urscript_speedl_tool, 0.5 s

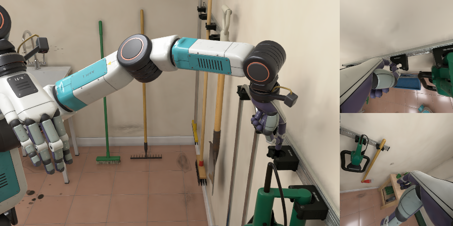R -213 332 491, 0 100 0, 73 0 -69, 93, tips 15 -10 122, 21 103 119, 4 105 123, -13 105 119, -28 101 98. L 218 458 686, -34 93 -15, -74 -36 -56, 0, tips 33 -78 94, 29 -111 116, 5 -29 74, -8 -26 68, -19 -28 64. Camera 1910, 0 47 88, 100 0 0

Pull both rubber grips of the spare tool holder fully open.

speedl(in_tool([0.000, -0.003, 0.000, 0.00, 0.00, -0.01]), a=5) # right
rq_move(0) # right
set_thumb([0.000, 0.000, 0.000]) # right
set_index([0.000, 0.000, 0.000]) # right
set_middle([0.000, 0.000, 0.000]) # right
set_ring([0.000, 0.000, 0.000]) # right
set_little([0.000, 0.000, 0.000]) # right
speedl(in_tool([-0.004, -0.026, 0.035, 0.00, 0.00, 0.00]), a=5) # left
rq_move(255) # left
set_thumb([0.000, 0.000, 0.000]) # left
set_index([0.000, 0.000, 0.000]) # left
set_middle([0.000, 0.000, 0.000]) # left
set_ring([0.000, 0.000, 0.000]) # left
set_little([0.000, 0.000, 0.000]) # left
